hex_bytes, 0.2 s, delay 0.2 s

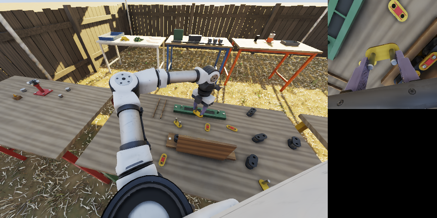R 206 459 452, 1 100 0, 58 -1 -82, 48. Base. Camera 618, 0 71 71, 100 0 0

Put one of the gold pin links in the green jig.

9676C38AF80C8054E7A79800800800
